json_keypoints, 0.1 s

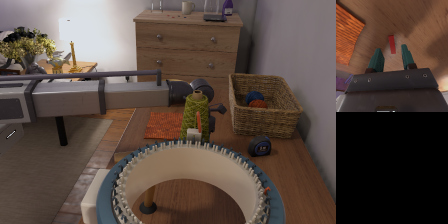R 751 206 55, 0 0 -100, 79 -62 0, 44. Base. Camera 741 -590 591, -10 87 -47, 99 12 2
{"arm": {"points": [750.7, 206.6, 174.9, 725.8, 226.2, 54.8, 776.1, 186.8, 54.9]}, "base": [0.0, 0.0, 0.000]}

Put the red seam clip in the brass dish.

{"arm": {"points": [750.5, 206.6, 157.8, 725.7, 226.1, 37.7, 775.9, 186.7, 37.9]}, "base": [-0.2, 0.0, 0.000]}
